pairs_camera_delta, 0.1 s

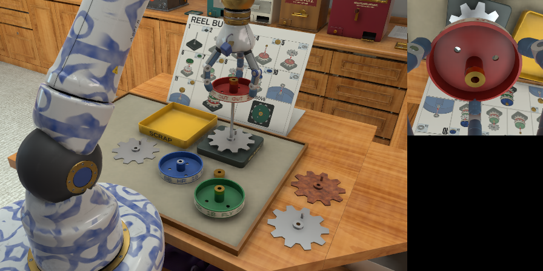R 73 -127 914, -1 85 52, -68 -39 63, 104, tips 0 -61 147, 52 29 147, -51 29 147. Base. Camera 572, 1 -85 -53

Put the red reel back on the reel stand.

position x=+0 y=+3 z=+3 rotation rx=+0.0 ry=+0.2 rz=+0.1 grip=-15 thumb thumb_x=+0 thumb_y=+9 thumb_z=+0 index index_x=-13 index_y=-7 index_z=+0 middle middle_x=+14 middle_y=-7 middle_z=+0 | base forward=+0 left=+0 turn_left=+0.0
